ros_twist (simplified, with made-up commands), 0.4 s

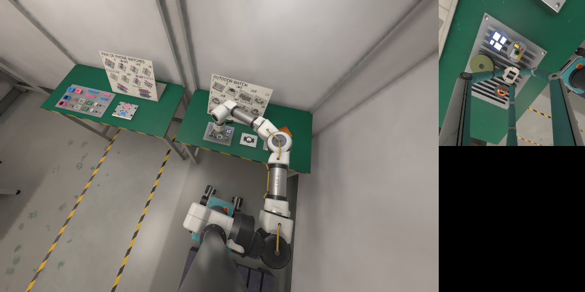R 554 181 780, 0 0 -100, -100 -9 0, 41, tips 0 -27 199, 23 13 200, -23 14 199. Camera 128 18 1764, 34 13 -93, 35 -94 0

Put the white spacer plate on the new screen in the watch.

twist: {linear: {x: 0.000, y: 0.000, z: -0.015}, angular: {x: 0.00, y: 0.00, z: 0.00}}
gripper: {position: 0.040}
thumb: {thumb_x: 0.000, thumb_y: 0.000, thumb_z: 0.000}
index: {index_x: 0.000, index_y: 0.000, index_z: 0.000}
middle: {middle_x: 0.000, middle_y: 0.000, middle_z: 0.000}
